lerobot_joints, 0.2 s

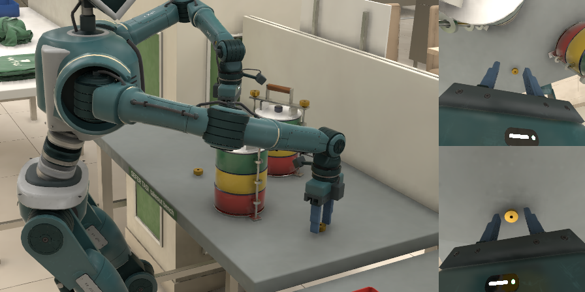R joints 87 35 -105 65 -85 74 -107, 573 -270 840, -1 0 -100, 69 72 -1, 50. L joints 114 31 -113 111 -74 74 55, 403 99 971, 0 0 -100, -33 -94 0, 50. Torso joints 378. Base. Camera 101 -1680 1584, 14 92 -35, 99 -14 3
{"right_j1.pos": 86.8, "right_j2.pos": 35.1, "right_j3.pos": -105.4, "right_j4.pos": 64.6, "right_j5.pos": -84.8, "right_j6.pos": 73.9, "right_j7.pos": -107.1, "right_grip.pos": 46, "left_j1.pos": 113.8, "left_j2.pos": 31.1, "left_j3.pos": -112.6, "left_j4.pos": 111.5, "left_j5.pos": -74.1, "left_j6.pos": 73.8, "left_j7.pos": 54.5, "left_grip.pos": 46, "t1.pos": 377.8, "forward.pos": 0.0, "left.pos": 0.0, "turn_left.pos": 0.0}

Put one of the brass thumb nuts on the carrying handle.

{"right_j1.pos": 86.3, "right_j2.pos": 34.9, "right_j3.pos": -105.5, "right_j4.pos": 64.2, "right_j5.pos": -85.0, "right_j6.pos": 73.3, "right_j7.pos": -107.2, "right_grip.pos": 46, "left_j1.pos": 113.8, "left_j2.pos": 31.1, "left_j3.pos": -112.6, "left_j4.pos": 111.5, "left_j5.pos": -74.1, "left_j6.pos": 73.8, "left_j7.pos": 54.5, "left_grip.pos": 46, "t1.pos": 377.8, "forward.pos": 0.1, "left.pos": -0.2, "turn_left.pos": 0.0}
